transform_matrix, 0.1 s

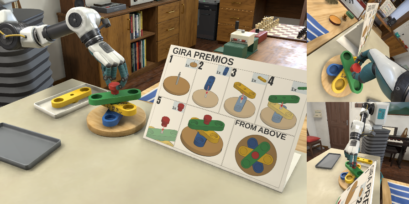R 615 -396 141, -1 -1 -100, 93 -37 -1, 29, tips 16 25 124, 24 69 125, 5 69 125, -10 41 58, -21 40 52. Base. Camera 885 -1313 544, -14 89 -44, 99 15 0
matrix: 0.368 0.930 -0.009 0.615 0.930 -0.368 -0.009 -0.396 -0.012 -0.005 -1.000 0.141; gripper: 0.029; thumb: 0.016 0.025 0.124; index: 0.024 0.069 0.125; middle: 0.005 0.069 0.125; ring: -0.010 0.041 0.058; little: -0.021 0.040 0.052
base: 0.000 0.000 0.000

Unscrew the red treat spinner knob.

matrix: -0.103 0.995 0.000 0.616 0.995 0.103 0.001 -0.396 0.001 0.000 -1.000 0.140; gripper: 0.014; thumb: 0.017 0.045 0.119; index: 0.023 0.061 0.123; middle: 0.005 0.059 0.122; ring: -0.011 0.041 0.057
